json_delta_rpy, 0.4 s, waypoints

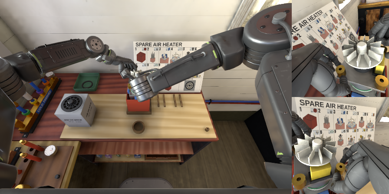R 511 5 1008, 34 33 -88, 73 -68 3, 12, tips 14 22 90, 14 56 92, 6 37 61, -8 33 53, -18 33 47. L 575 71 1008, -34 -32 -88, -66 75 -2, 12, tips 14 -22 90, 14 -57 91, 5 -37 61, -9 -34 52, -19 -34 48. Base. Head 0 53. Camera 129 1 1431, 60 0 -80, 0 -100 0

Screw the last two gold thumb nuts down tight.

{"right": {"position": {"x": -0.7, "y": 2.3, "z": 18.8}, "rotation": {"roll": 0.9, "pitch": 1.3, "yaw": -0.1}, "thumb": {"thumb_x": -0.5, "thumb_y": 0.6, "thumb_z": 0.0}, "index": {"index_x": -0.2, "index_y": 0.0, "index_z": -0.1}, "middle": {"middle_x": 0.0, "middle_y": -0.1, "middle_z": 1.3}, "ring": {"ring_x": -0.1, "ring_y": 0.6, "ring_z": 1.1}, "little": {"little_x": 0.1, "little_y": -0.1, "little_z": 1.8}}, "left": {"position": {"x": -0.3, "y": 0.4, "z": 18.6}, "rotation": {"roll": 0.5, "pitch": 0.5, "yaw": 0.0}, "grip": 0.14, "thumb": {"thumb_x": 0.1, "thumb_y": -0.3, "thumb_z": 0.0}, "index": {"index_x": 0.5, "index_y": -0.1, "index_z": -0.2}, "middle": {"middle_x": 0.0, "middle_y": 1.0, "middle_z": 1.5}, "ring": {"ring_x": 0.0, "ring_y": 0.0, "ring_z": 2.8}, "little": {"little_x": 0.1, "little_y": 0.2, "little_z": 1.6}}}
